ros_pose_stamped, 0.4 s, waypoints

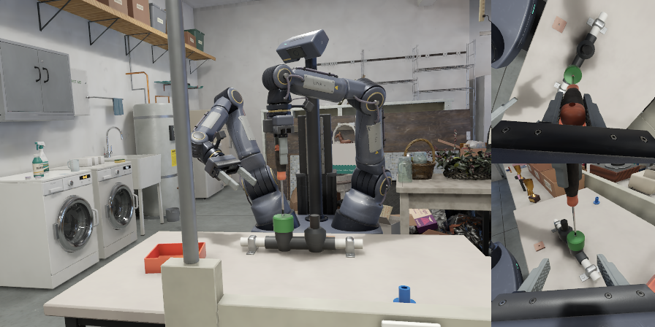R 353 -195 187, 37 76 -53, 90 -44 0, 77. L 424 -67 264, 0 0 -100, 92 39 0, 32. Base. Camera 1521 81 373, -97 -22 -10, -22 97 -5
right_pose: {position: {x: 0.3533, y: -0.1954, z: 0.1875}, orientation: {x: -0.743, y: -0.462, z: -0.410, w: 0.256}}
right_gripper: {position: 0.0768}
left_pose: {position: {x: 0.4236, y: -0.0669, z: 0.2639}, orientation: {x: -0.552, y: -0.834, z: -0.001, w: 0.002}}
left_gripper: {position: 0.0320}
base: {forward: 0.0000, left: 0.0000, turn_left: 0.000}

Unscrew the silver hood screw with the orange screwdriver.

right_pose: {position: {x: 0.3532, y: -0.1955, z: 0.1876}, orientation: {x: -0.743, y: -0.462, z: -0.410, w: 0.256}}
left_pose: {position: {x: 0.4212, y: -0.0682, z: 0.2622}, orientation: {x: -0.112, y: -0.994, z: 0.003, w: 0.003}}
left_gripper: {position: 0.0238}
base: {forward: 0.0001, left: -0.0001, turn_left: 0.000}
